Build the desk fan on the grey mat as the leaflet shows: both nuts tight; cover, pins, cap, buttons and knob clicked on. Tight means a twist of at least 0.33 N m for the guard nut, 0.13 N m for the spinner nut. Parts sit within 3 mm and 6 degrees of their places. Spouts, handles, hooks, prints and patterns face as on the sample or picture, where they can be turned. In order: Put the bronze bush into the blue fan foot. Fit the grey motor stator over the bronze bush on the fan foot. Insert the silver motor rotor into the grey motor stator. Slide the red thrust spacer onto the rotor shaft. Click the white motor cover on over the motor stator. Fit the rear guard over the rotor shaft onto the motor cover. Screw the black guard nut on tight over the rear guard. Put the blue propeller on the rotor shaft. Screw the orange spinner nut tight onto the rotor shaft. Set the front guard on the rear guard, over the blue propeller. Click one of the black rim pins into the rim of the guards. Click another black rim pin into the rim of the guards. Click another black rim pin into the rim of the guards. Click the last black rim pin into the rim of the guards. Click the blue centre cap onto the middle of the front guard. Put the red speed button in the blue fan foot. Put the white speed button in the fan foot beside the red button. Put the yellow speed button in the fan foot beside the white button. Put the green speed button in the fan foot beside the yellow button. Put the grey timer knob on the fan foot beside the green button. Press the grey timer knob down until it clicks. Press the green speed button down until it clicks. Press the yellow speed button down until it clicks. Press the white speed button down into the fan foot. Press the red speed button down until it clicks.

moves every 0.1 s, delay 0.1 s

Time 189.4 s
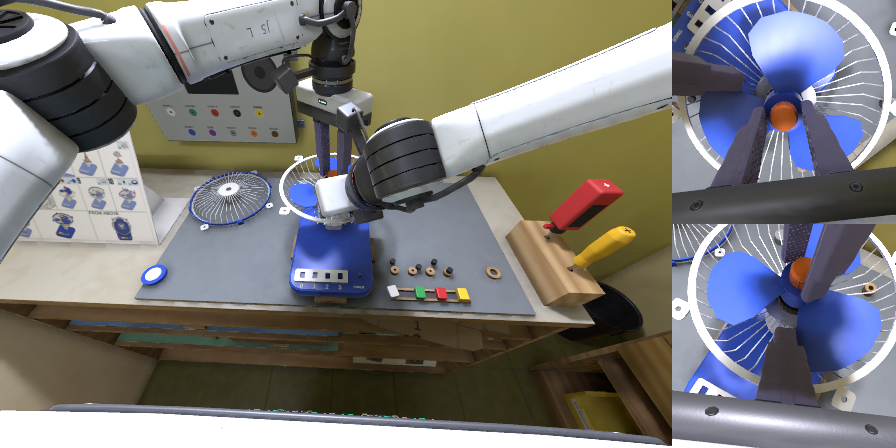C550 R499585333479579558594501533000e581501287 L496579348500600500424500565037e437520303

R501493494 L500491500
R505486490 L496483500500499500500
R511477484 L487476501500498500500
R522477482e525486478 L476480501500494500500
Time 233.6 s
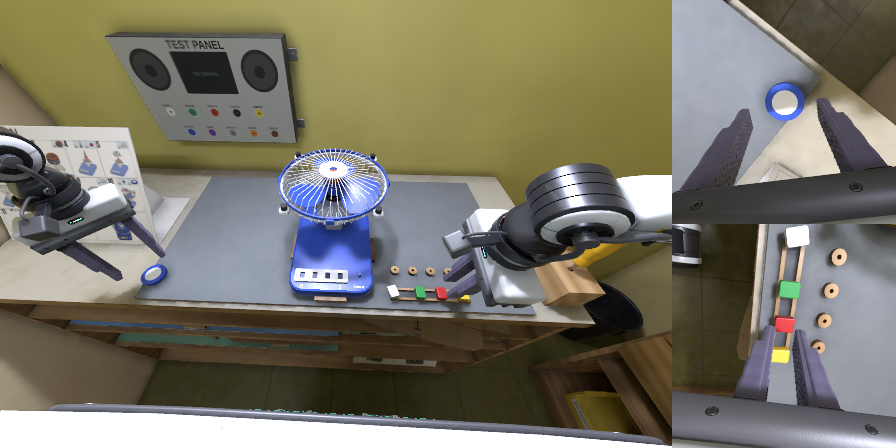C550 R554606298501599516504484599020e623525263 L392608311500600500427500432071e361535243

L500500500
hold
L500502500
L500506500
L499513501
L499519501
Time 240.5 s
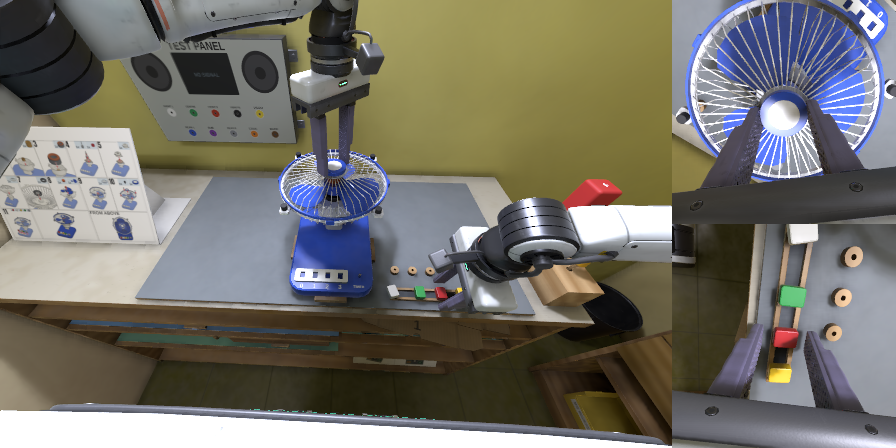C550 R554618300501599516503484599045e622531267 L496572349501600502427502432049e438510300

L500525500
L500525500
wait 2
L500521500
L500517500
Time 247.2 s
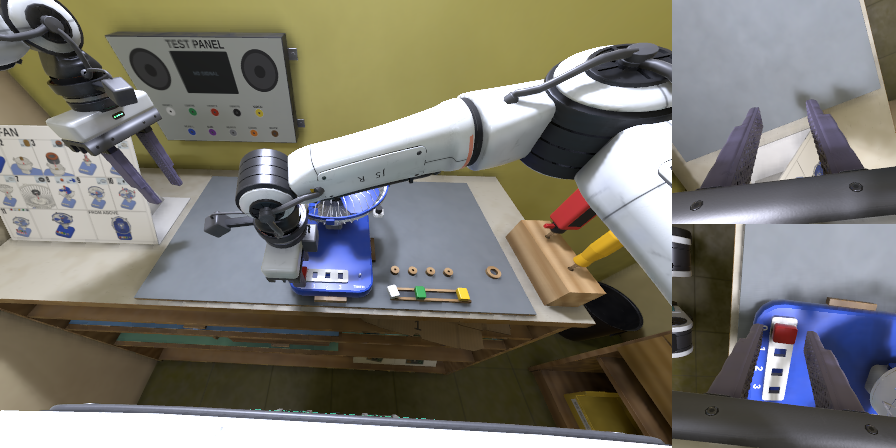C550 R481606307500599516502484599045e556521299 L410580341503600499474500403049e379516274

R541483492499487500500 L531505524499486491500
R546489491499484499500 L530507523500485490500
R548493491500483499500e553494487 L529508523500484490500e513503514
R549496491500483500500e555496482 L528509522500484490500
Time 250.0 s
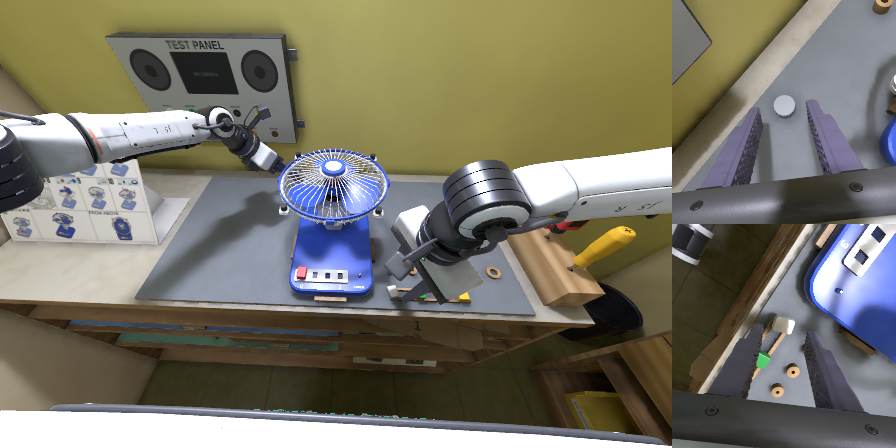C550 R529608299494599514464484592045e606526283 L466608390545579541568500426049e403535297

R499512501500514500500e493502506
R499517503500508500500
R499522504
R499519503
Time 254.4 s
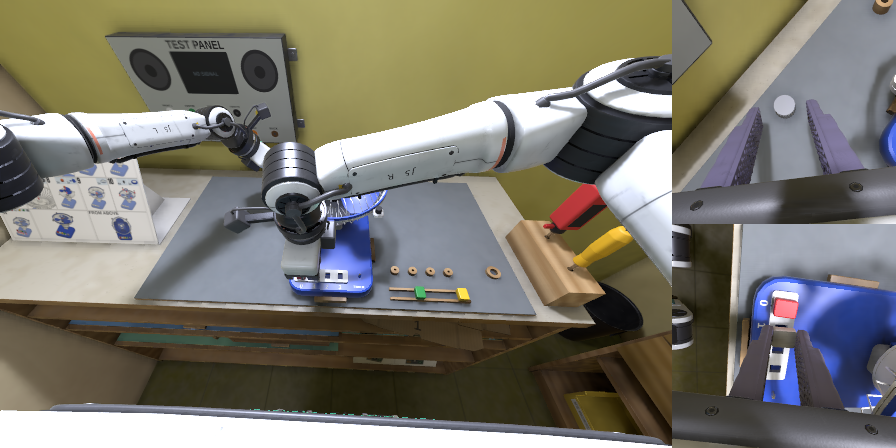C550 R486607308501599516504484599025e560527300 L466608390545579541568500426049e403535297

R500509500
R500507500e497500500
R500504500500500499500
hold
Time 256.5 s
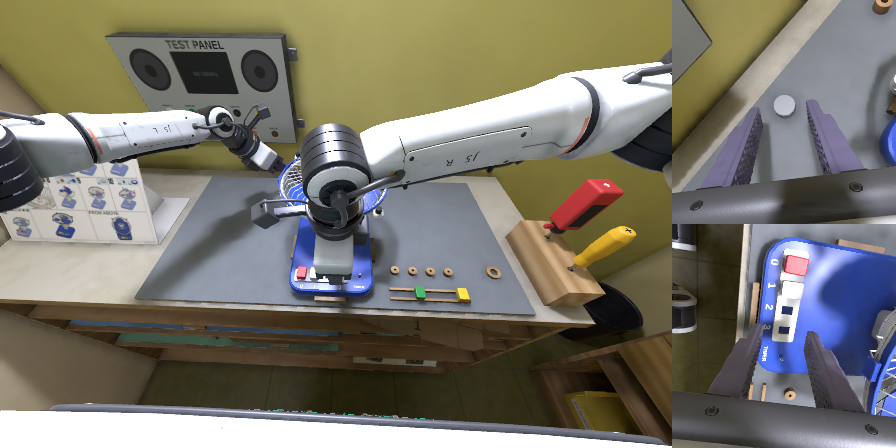C550 R503599304501599516503484599046e576520296 L466608390545579541568500426049e403535297

R548493494
R548494494
R548496494e545498475
R548498494
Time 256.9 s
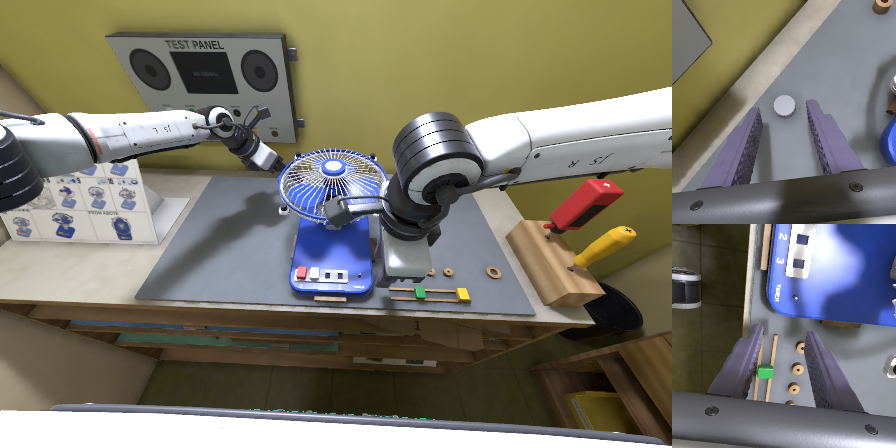C550 R524597302500599516504484599046e598520287 L466608390545579541568500426049e403535297

R548499494500501499500
R548500494
R548502495
R548504495
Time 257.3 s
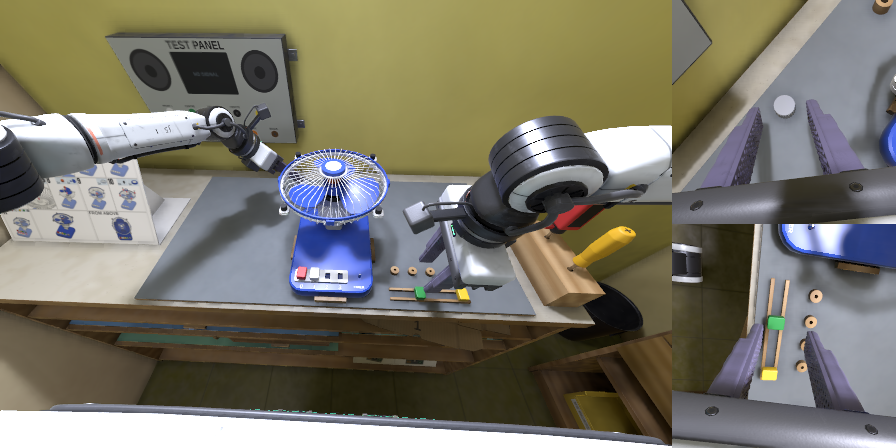C550 R545597299500599516504484599046e618524270 L466608390545579541568500426049e403535297

R545507495
R541510496500501500500
R532513497
R519516500
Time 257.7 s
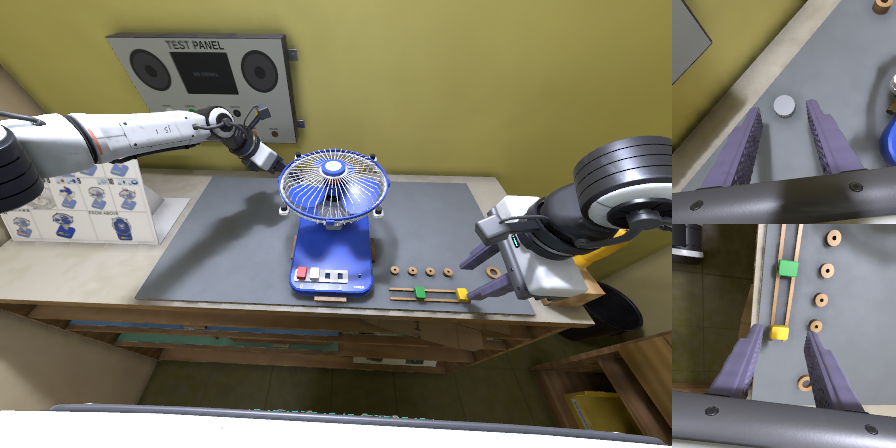C550 R563601298500599516505484599046e629530252 L466608390545579541568500426049e403535297

R509516501
R504512502e500500499
R501507501
hold
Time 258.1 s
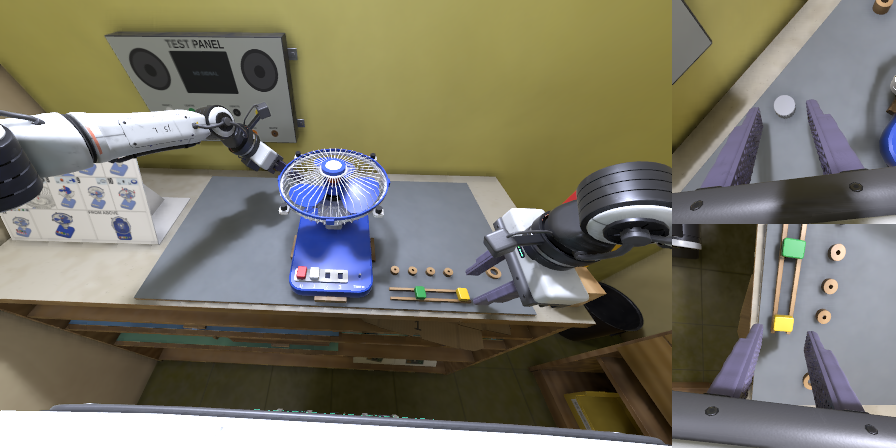C550 R566606298500599516505484599046e630531250 L466608390545579541568500426049e403535297

R499500500
hold
hold
R500504501
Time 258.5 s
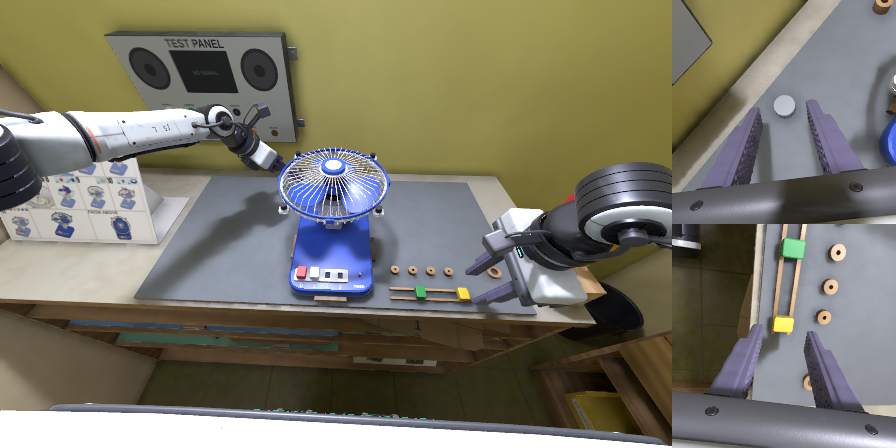C550 R566606298501599516505484599046e630531250 L466608390545579541568500426049e403535297

R500509501500499500500
R500516502
R500520502500498500500
R500519502
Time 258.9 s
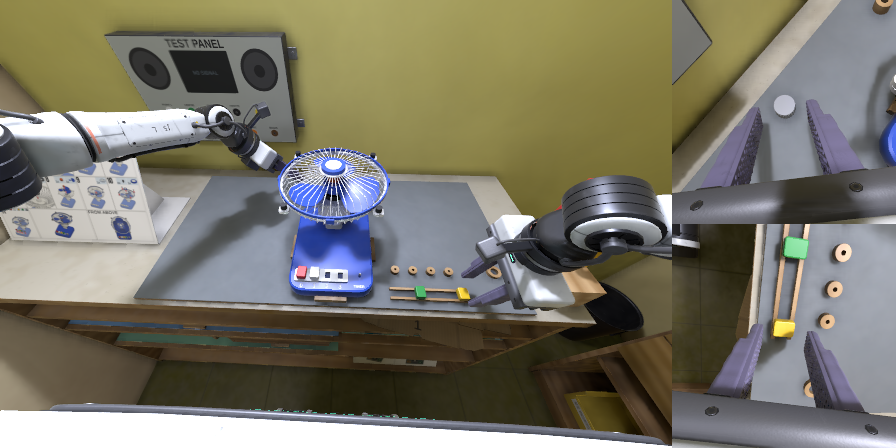C550 R565612299500599516503484599046e630533252 L466608390545579541568500426049e403535297

R500516502
R500511502
R500506501
R500503501
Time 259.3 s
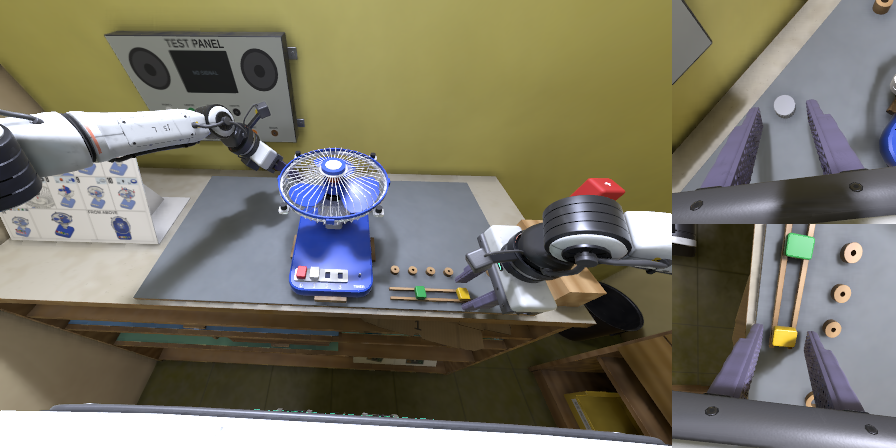C550 R565617300500599516503484599046e629535253 L466608390545579541568500426049e403535297

hold
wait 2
R500500500500500500460
R500500500500500500460
R500500500500500500460
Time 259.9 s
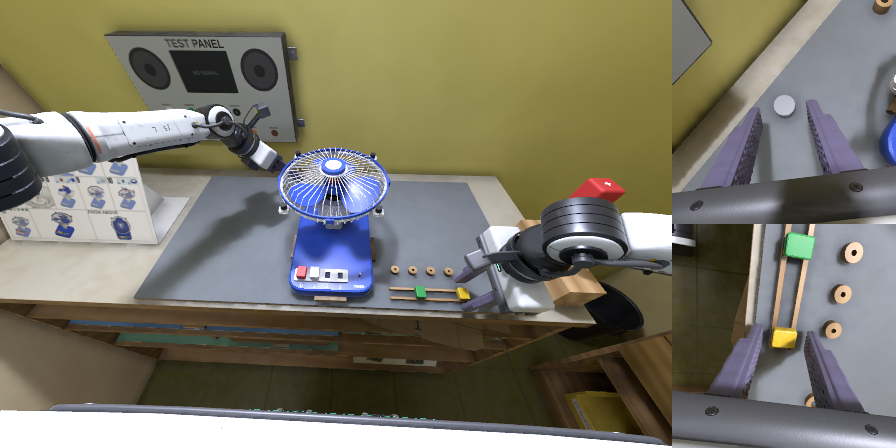C550 R565618300500599516503484599042e629535253 L466608390545579541568500426049e403535297

R500500500500500500460
R500500500500500500490
R500500500500500500490
R500496500500500500490
R500490500
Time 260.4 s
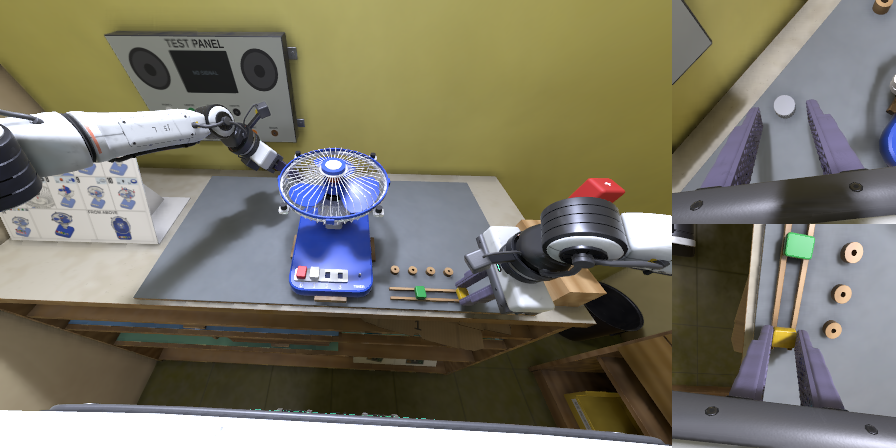C550 R565617300500599516503484599025e629534253 L466608390545579541568500426049e403535297

R495482500
R486474501
R474473503
R462478505e477482539
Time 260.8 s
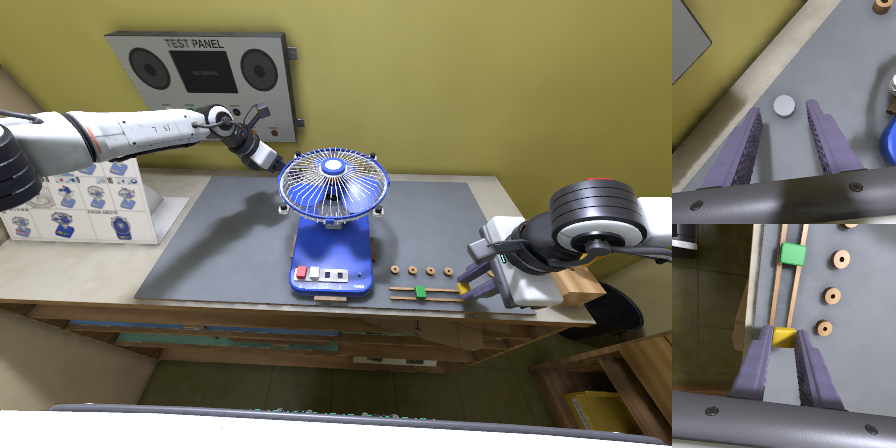C550 R561608300500599516503484599025e627531258 L466608390545579541568500426049e403535297

R454484506
R451487506500501500500
R450490505
R450492506
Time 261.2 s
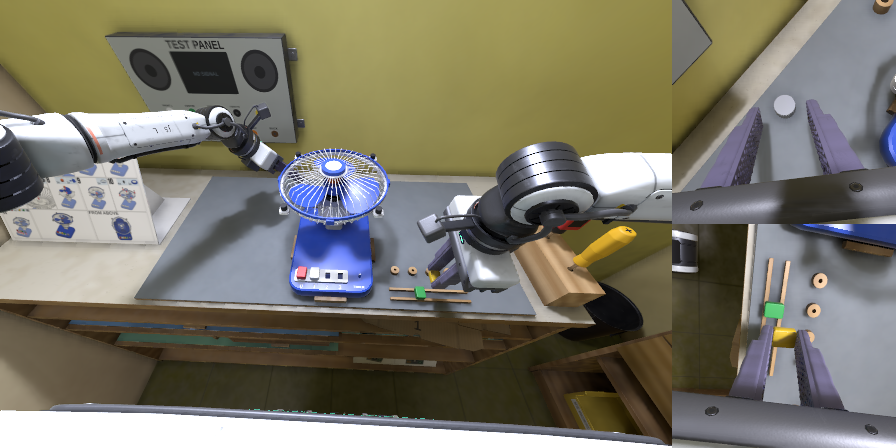C550 R541602302501599516504484599025e610525278 L466608390545579541568500426049e403535297

R450494506e456490533
R450495506e454492529
R450496506e453495525
R450499506e453498521
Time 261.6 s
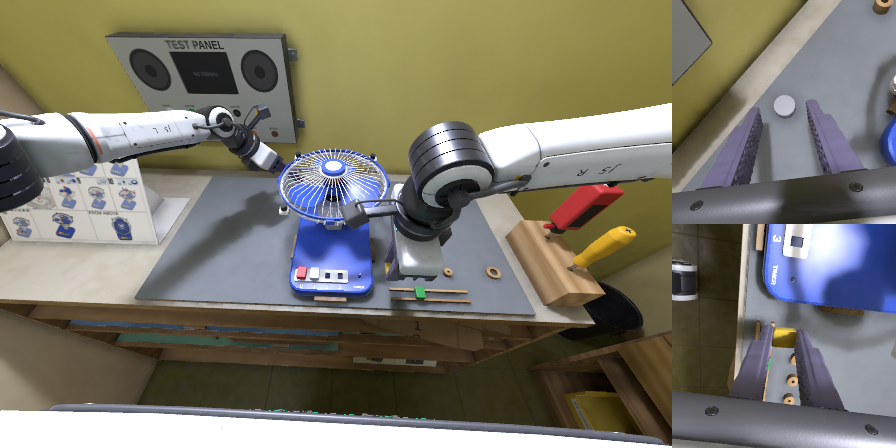C550 R519599305502599515504485599025e589521292 L466608390545579541568500426049e403535297

R452502506e454501517
R456505505e458504513
R464508504e466506509
R475513503e476506505
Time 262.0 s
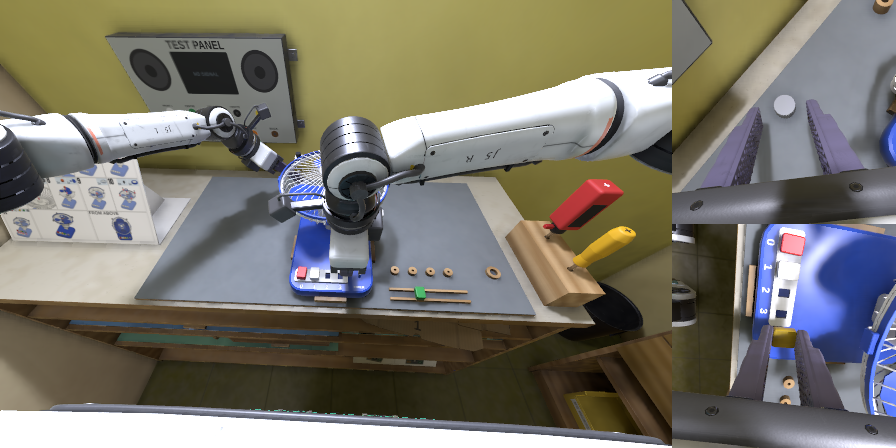C550 R498601307502599515504485599025e570523298 L466608390545579541568500426049e403535297

R486514502e486507503
R495511501
R499507500
hold
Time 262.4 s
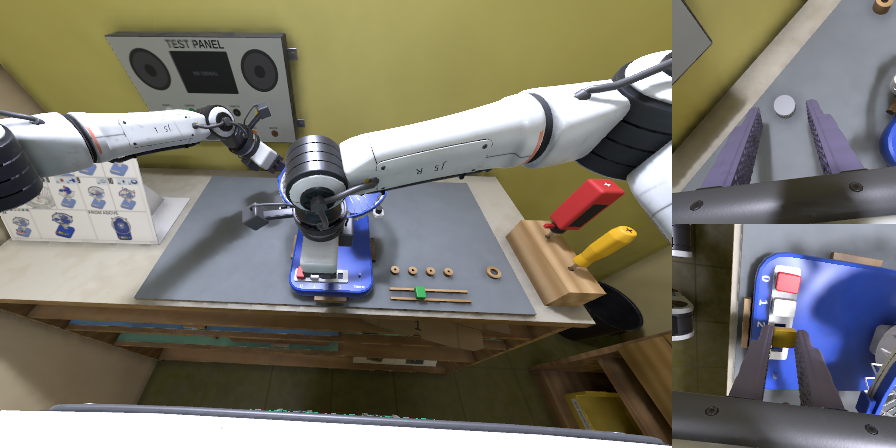C550 R493606308501599516504484599025e566525299 L466608390545579541568500426049e403535297

R500500500
hold
hold
R501504500
R501508500
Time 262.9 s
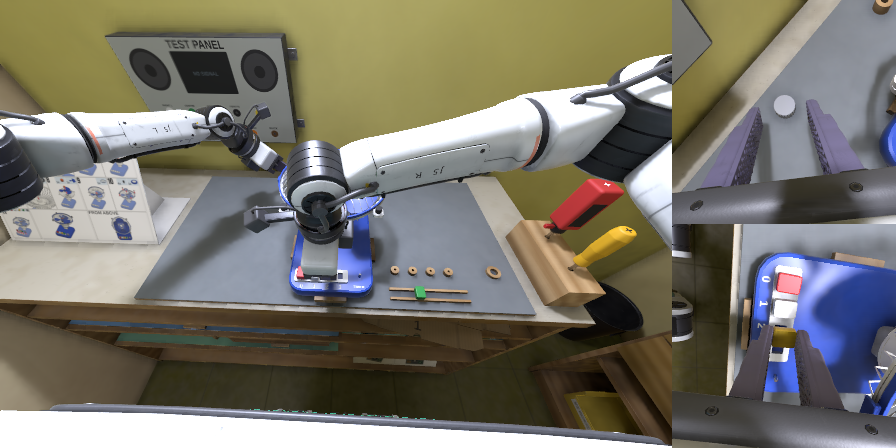C550 R493607308501599516504484599025e566525299 L466608390545579541568500426049e403535297

R501509500499499500500
R500509500
R500508500500500500500
R500506499
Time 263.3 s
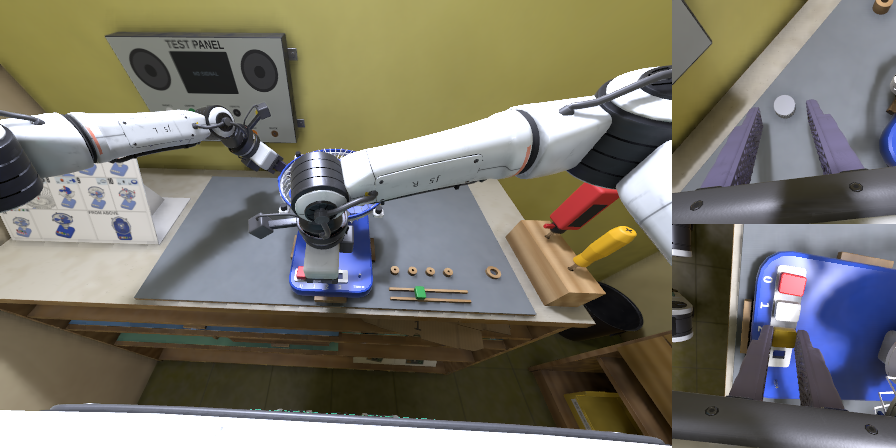C550 R493610308501599515503485599025e566528299 L466608390545579541568500426049e403535297

hold
hold
hold
R501502500499500500521
hold
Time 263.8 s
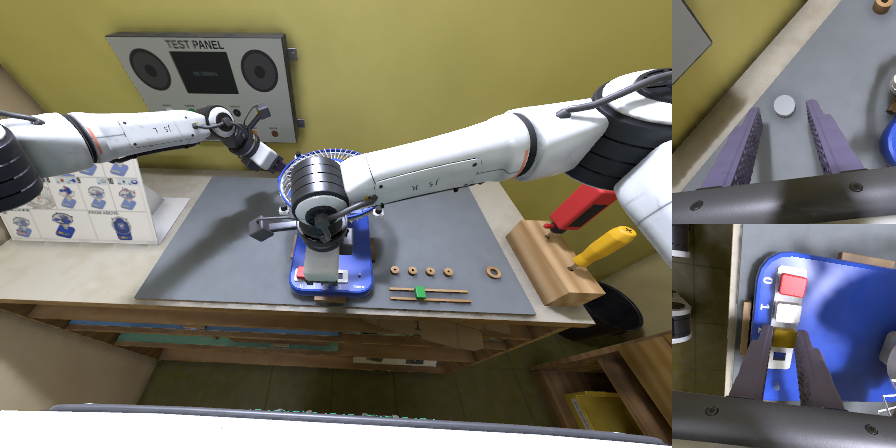C550 R493611308500599515503485599025e566528299 L466608390545579541568500426049e403535297

hold
R500502500
hold
hold
R500496499
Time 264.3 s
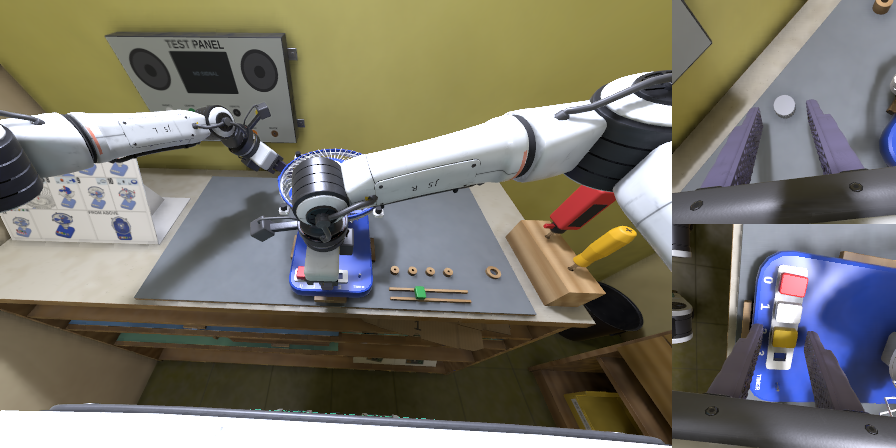C550 R493611308500599515503485599046e566528299 L466608390545579541568500426049e403535297

R500491498
R506484497
R517478494
R530478492
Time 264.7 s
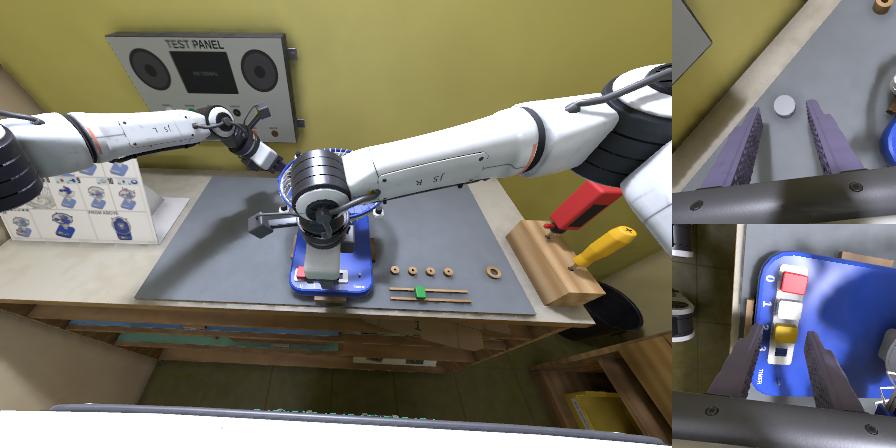C550 R495606307500599515503485599046e570524298 L466608390545579541568500426049e403535297

R541483491
R547489491
R548492491500501499500
R548495491
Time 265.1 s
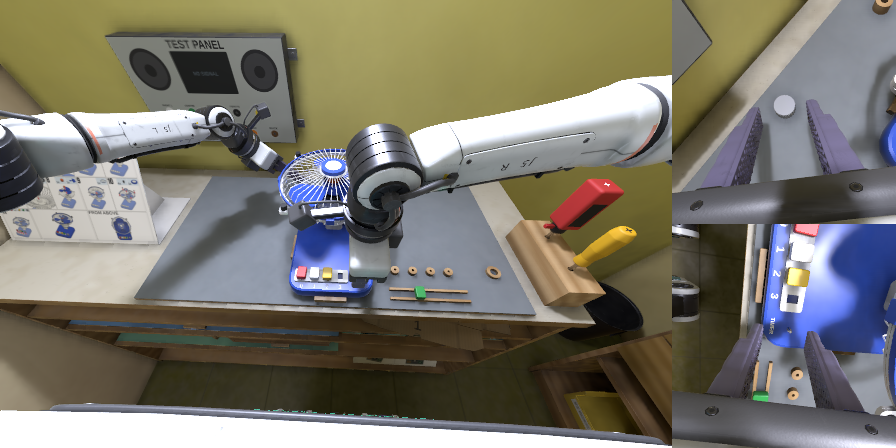C550 R513599303500599515503485599046e590521291 L466608390545579541568500426049e403535297

R549498492e548499472
R548502492e545502469
R543506493e539507470
R533510496e529509476
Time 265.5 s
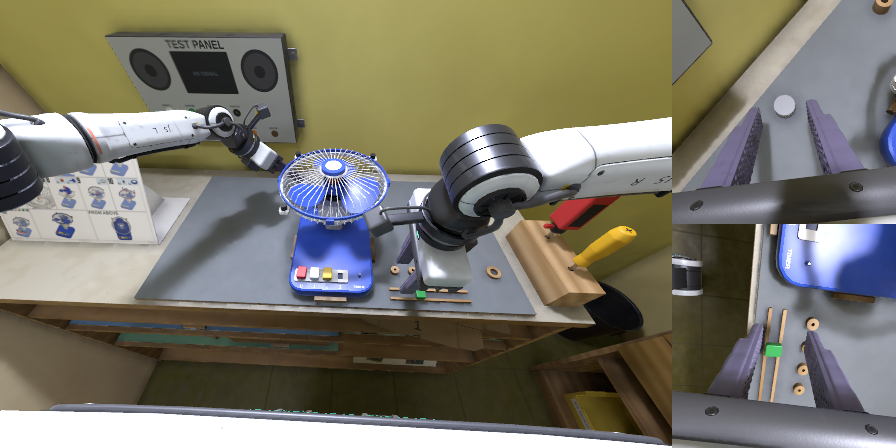C550 R534599299500599516504484599046e610523278 L466608390545579541568500426049e403535297

R522515498e517509485
R512516500
R504512501
R500507501
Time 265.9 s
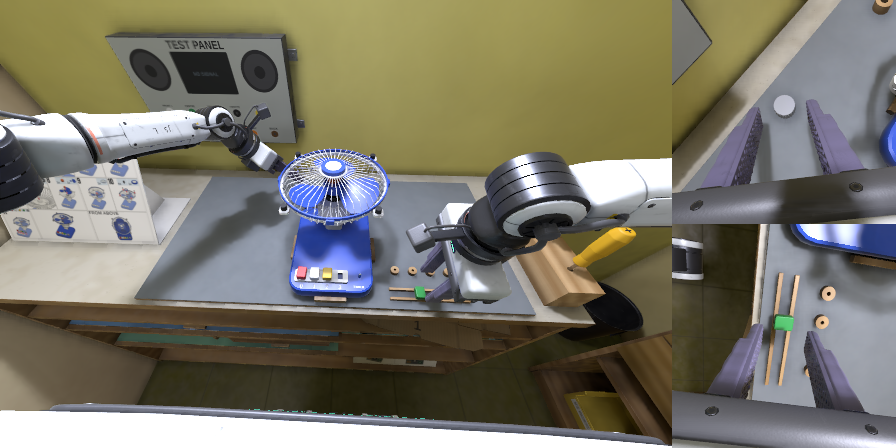C550 R543605298501599515504485599046e615527274 L466608390545579541568500426049e403535297

hold
hold
hold
R500504501
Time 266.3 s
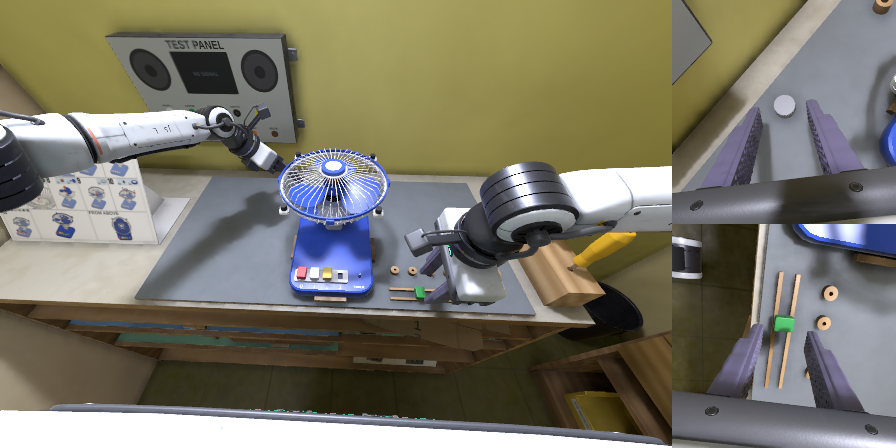C550 R543606299501599515504485599046e615527274 L466608390545579541568500426049e403535297

R500509502
R500516502
R500520503501499501500
R500519503
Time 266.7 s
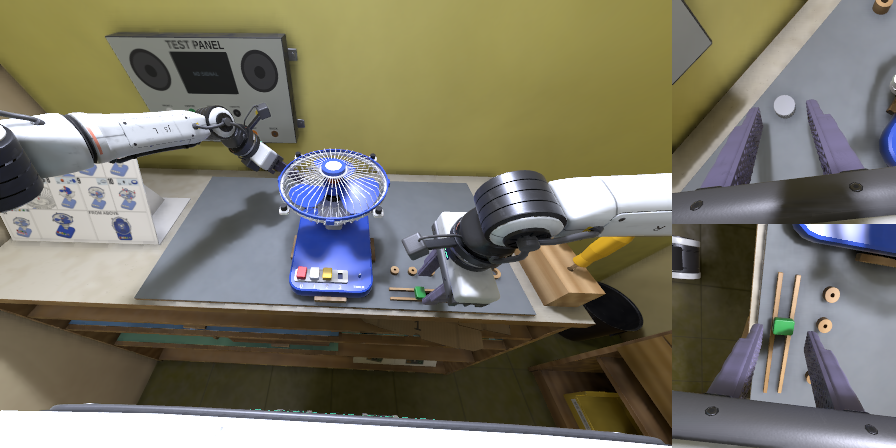C550 R543611299501599515504485599046e615531275 L466608390545579541568500426049e403535297

R500515502
R500511502
R500507501
hold
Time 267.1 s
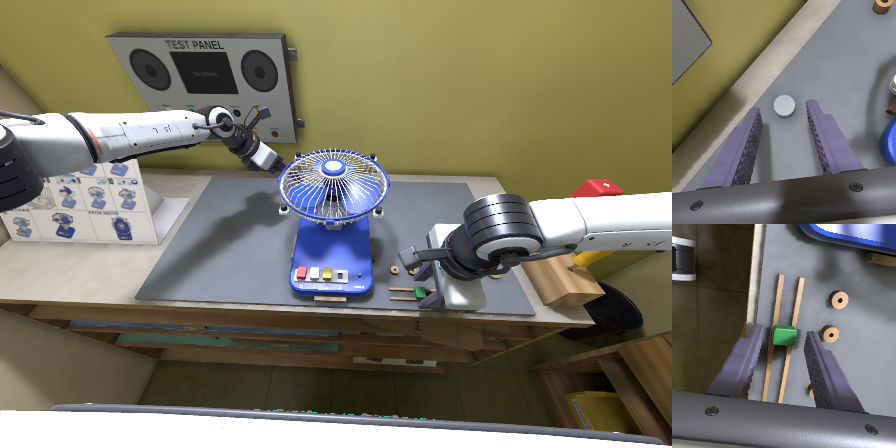C550 R543618300500599516503484599046e615533276 L466608390545579541568500426049e403535297

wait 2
R500500500500500500460
R500500500500500500460
R500500500500500500460
hold
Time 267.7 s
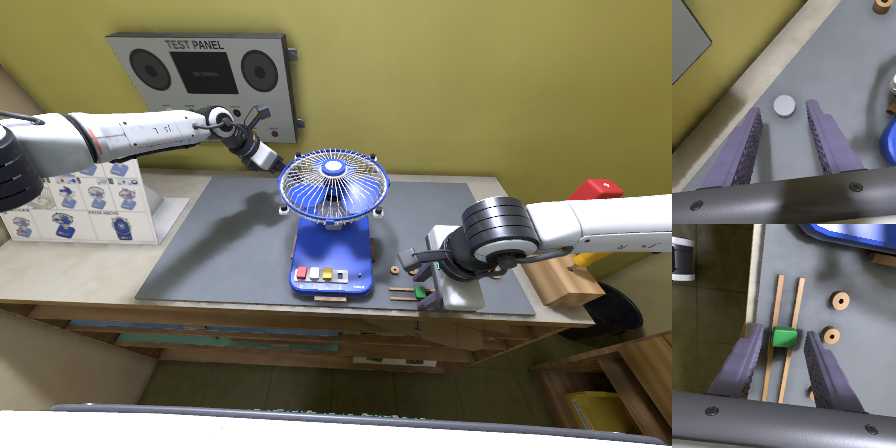C550 R543618300500599516503484599029e615534276 L466608390545579541568500426049e403535297

R500500500500500500471
hold
R500497500
R500491500
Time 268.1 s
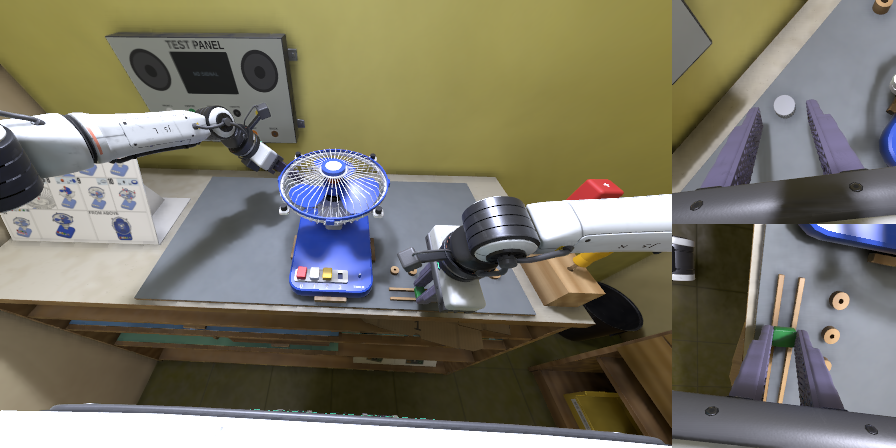C550 R543617300500599516503484599024e615533275 L466608390545579541568500426049e403535297

R494481501
R483472503e485481512
R470472506
R459477508
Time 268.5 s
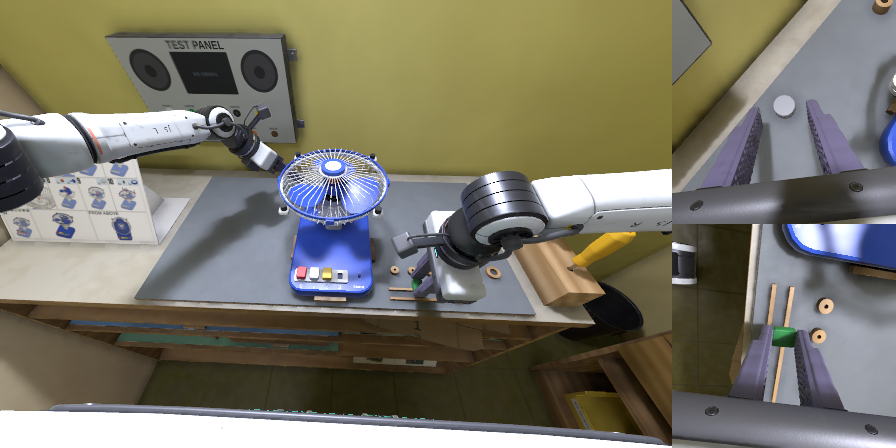C550 R536607302500599516503484599024e609527281 L466608390545579541568500426049e403535297

R452483508
R449488508500500500500
R450492508
R452496508
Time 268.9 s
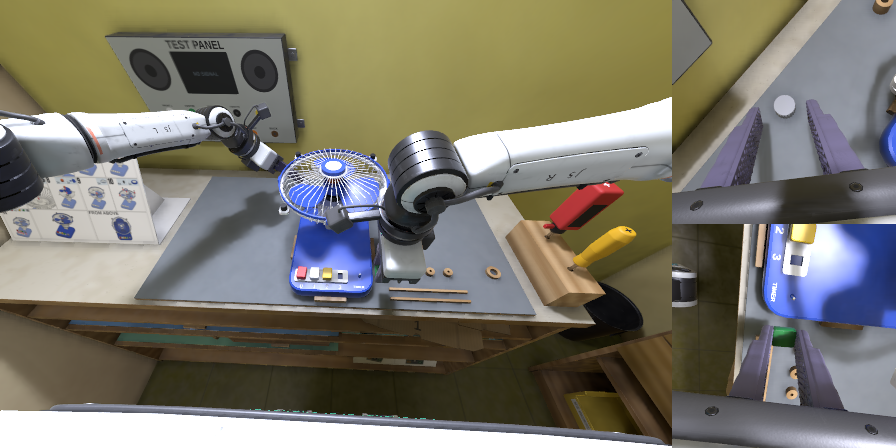C550 R514601305501599515503484599024e588523293 L466608390545579541568500426049e403535297

R460502507500500501500e462498513
R470509506e470503509
R482511504
R493511501
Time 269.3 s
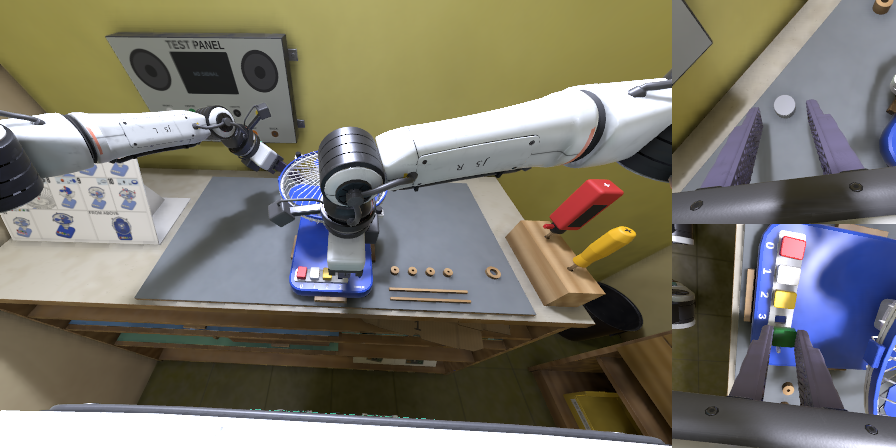C550 R500604307501599515503485599024e574525298 L466608390545579541568500426049e403535297

R499508500
hold
hold
hold
R501504500 L502503502
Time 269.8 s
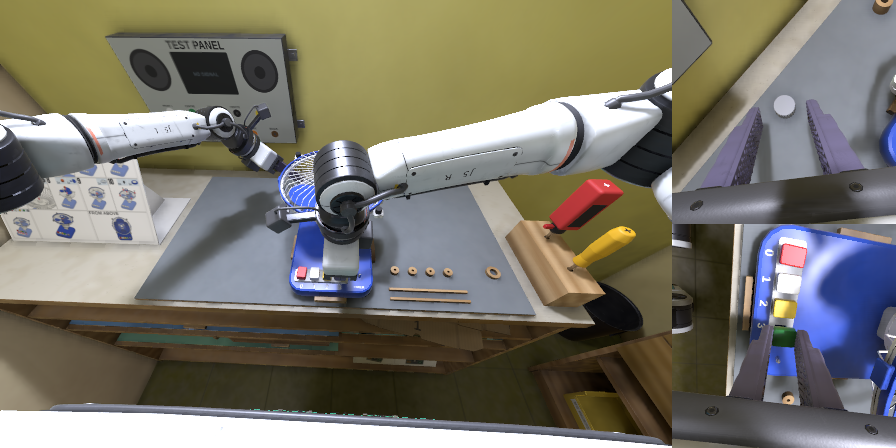C550 R500606307500599515503485599024e573526298 L466608390545579541568500426049e403535297

R501508499 L504507504
R501510499 L507513506
R501509500 L509516508
R500507500 L509516508
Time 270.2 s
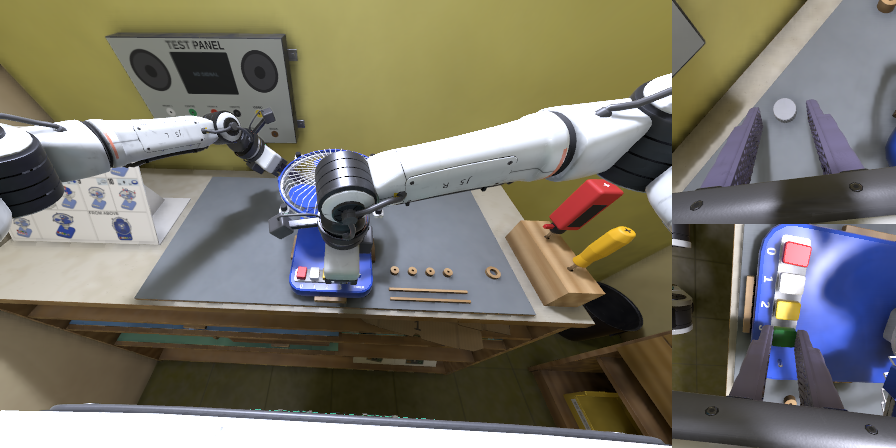C550 R500610307500599516503484599024e573528298 L469613392545579541568500426049e408539299

R501506500 L507513507501499500500
L505508505
L502505503
hold
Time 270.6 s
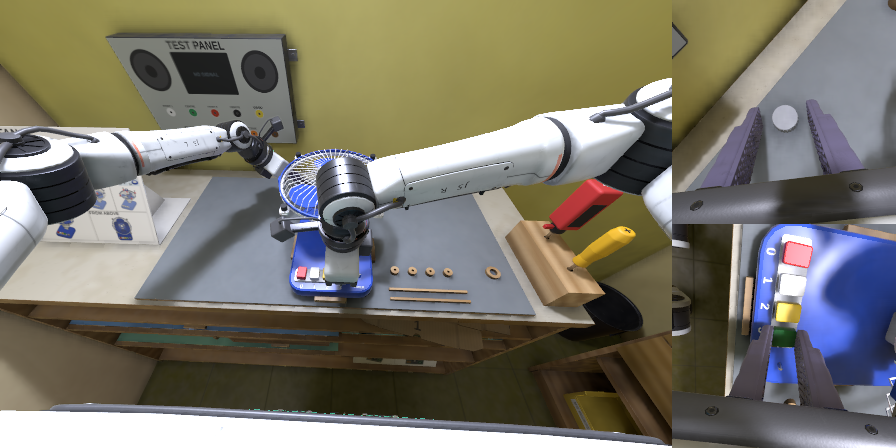C550 R500611307500599516503484599024e574528298 L471618395545579542568500427049e412543300

hold
L500500500
hold
R501503499500500499510 L500500500500500500460
R501503499500500499509 L500500500500500500460
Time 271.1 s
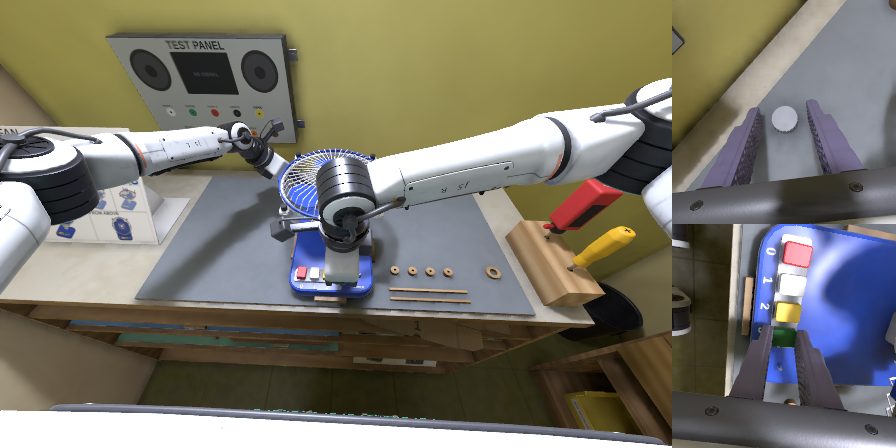C550 R500611307500599516503484599024e573528298 L471618395545579542568500427049e412543300

L500500501500500500460
L500500501500500500460
L500500500500500500490
L500500499500500500490
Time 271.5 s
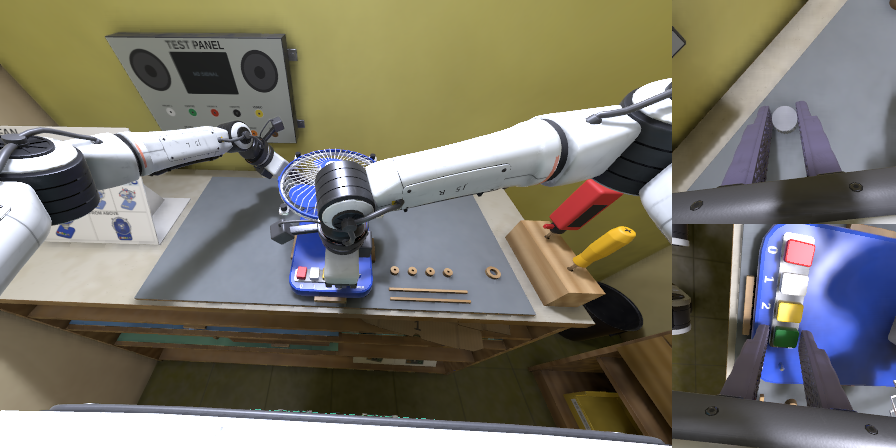C550 R500611307501599516503484599033e573529298 L471618395545579542568500427027e412543300

R500499500 L500499499500500500490
R500494500 L497495498
R501486499500501500500 L493491494
R505476497499503500500 L485486485
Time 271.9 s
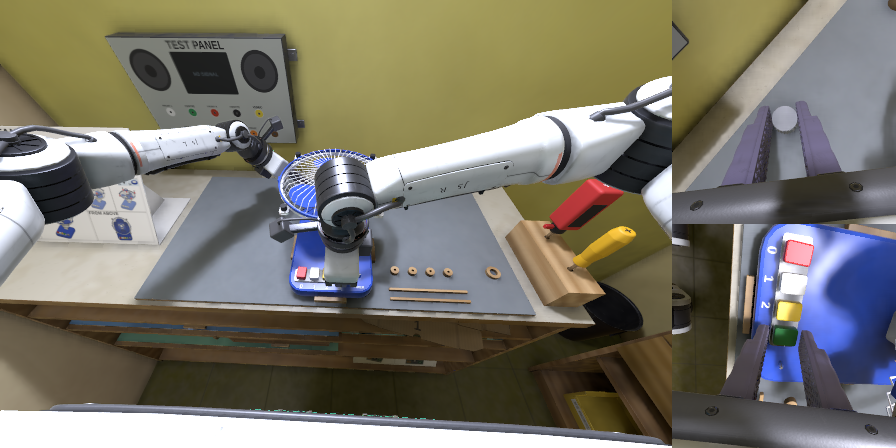C550 R500608307501599516504484599033e573527298 L470616393545579543568500427027e409541299

R511470497499507500500 L477484475
R516473498498512500500 L474485466
R519480499497516501500 L475488461
R520485500497517501500 L479490457
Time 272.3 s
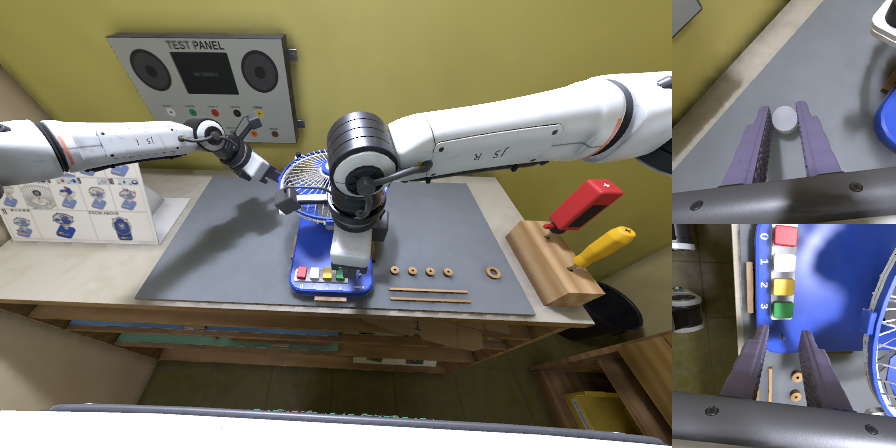C550 R507597306502599513521487597033e580522296 L459609380545578543569501427027e392532290

R521486500498517500500 L483491454499501500500
R521486500498517500500 L489492452499502500500
R521487500497518501500 L495494451499503500500
R521488500497518501500e518493490 L502495450499504500500
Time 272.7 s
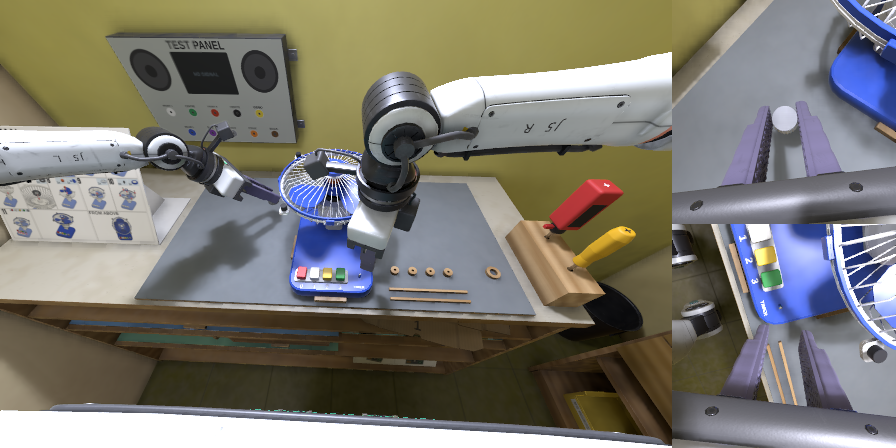C550 R516591306504600508546491588033e588519292 L454605359546578542567501426027e378527276

R522488501498517501500e518493489 L508495450499505500500
R522488501498517501500e519495488 L514495452499505500500e486502480
R522489501498517501500 L520496454499505500500e491501486
R522490501498517501500 L525496456499505500500e496499493
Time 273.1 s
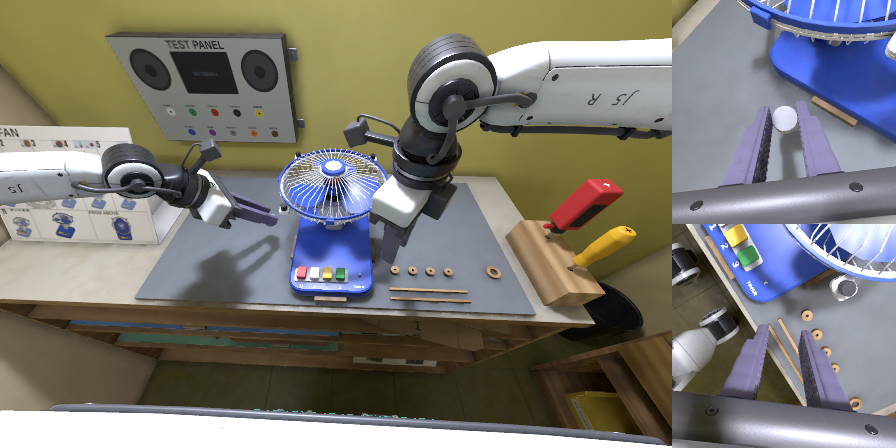C550 R526585307503600504568495573033e597516287 L460603337549578538562500421027e372526267

R523491501498517502500 L529496459500505500500
R522492501498516502500 L533496463500505500500
R521494501499515501500 L537497466499505500500
R520497501499512501500 L540497469499505500500
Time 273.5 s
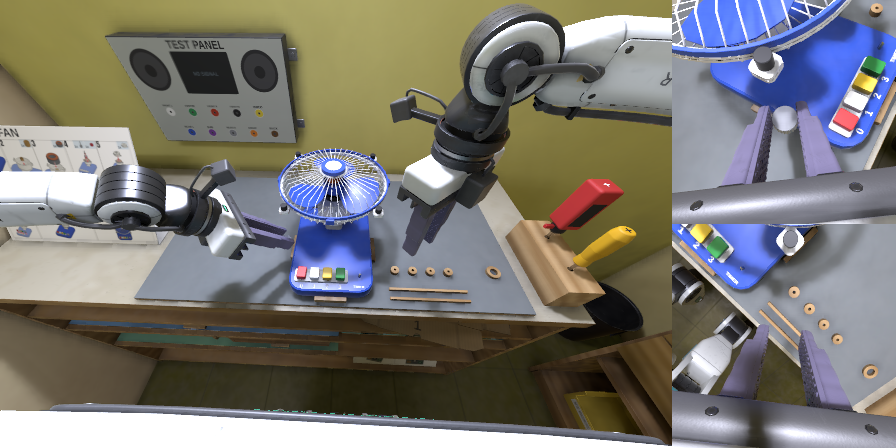C550 R535582307501600501584499554033e605517281 L474601321551579535556500417027e374525270

R519500501499508501500 L543497472500505500500e524494530
R513503501500505500500 L545498476500505500500e531494534
R507506501 L546499480500505499500e535498534
L544501486500504499500e539501533
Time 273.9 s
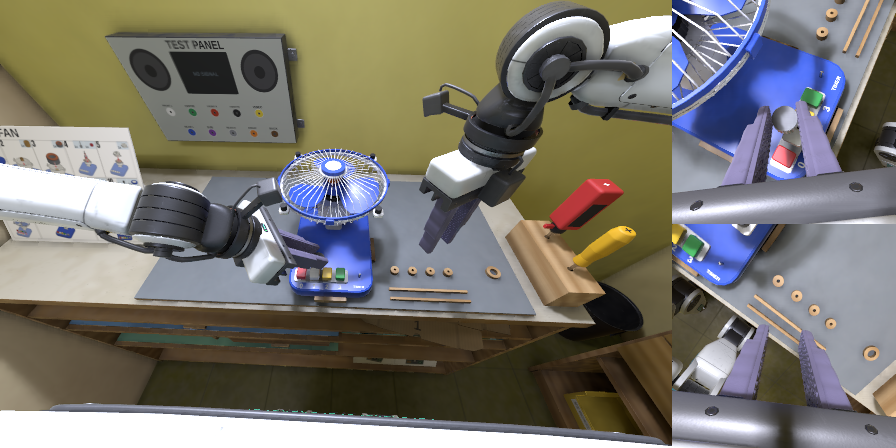C550 R541583307500600500588500547033e610518277 L494600310553579531549501413027e387523284

L540502492500503500500
L533504497
L525507500500501499500
L516507501
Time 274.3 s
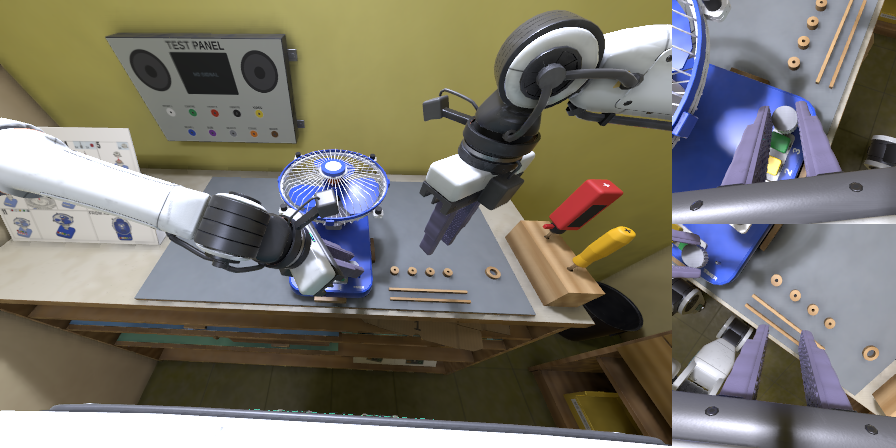C550 R541583307500600500588500547033e610518277 L509602308554579529547500412027e401526295

L508505502
hold
L500501501
hold
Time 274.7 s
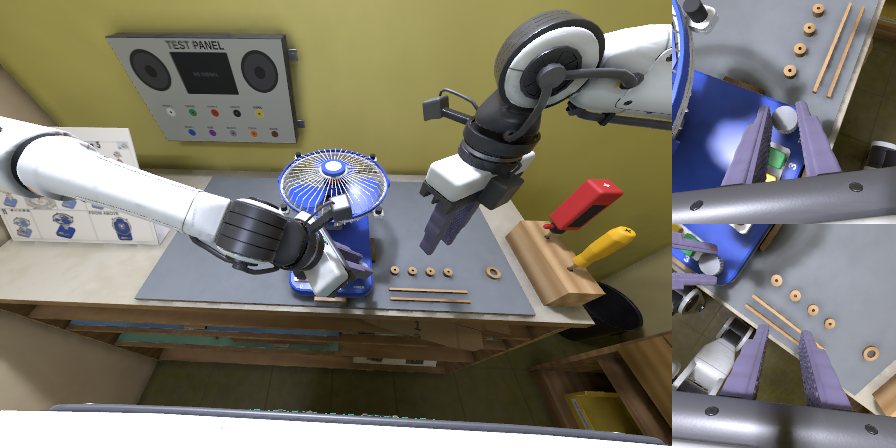C550 R541583307500600500588500547033e610518277 L511604308555578529546500411027e403528296

L500500500
L500500500
L500504501
L500510501e502503501
L500513500e503505502
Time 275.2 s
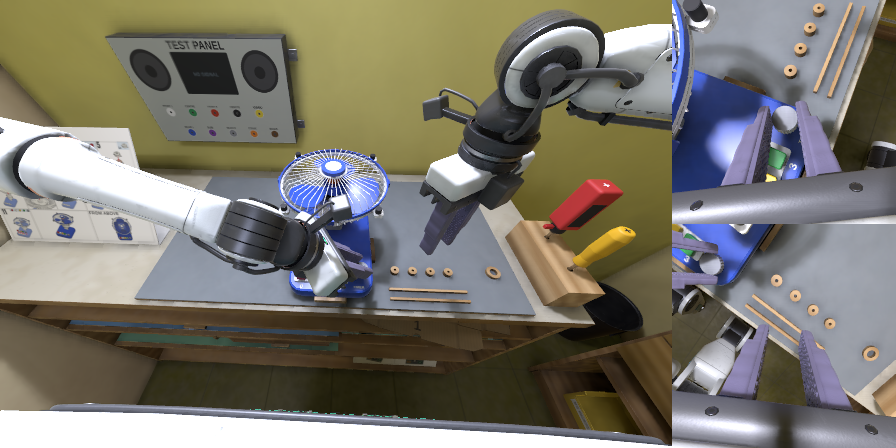C550 R541583307500600500588500547033e610519277 L511605309555578529546500411027e404528297

L500512500e503508502
L500510500e501510501
L500508500e501506501
Le500503500
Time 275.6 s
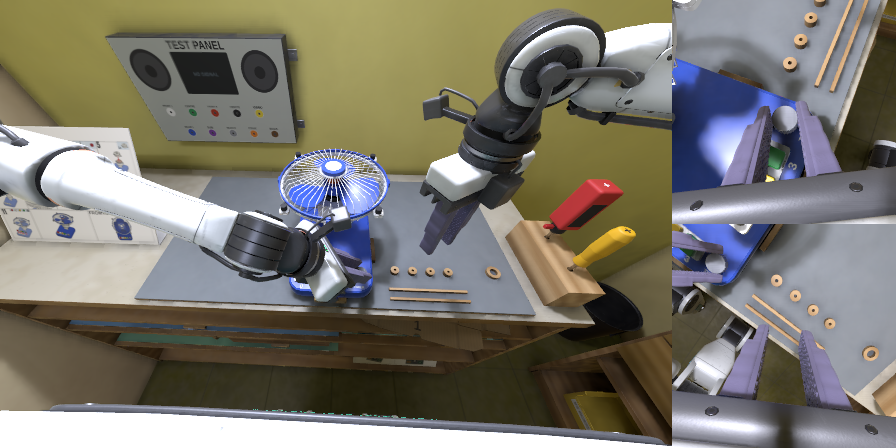C550 R541583307500600500588500547033e610518277 L512609309555578529546500411027e404531297

hold
hold
hold
L500503500500500501510
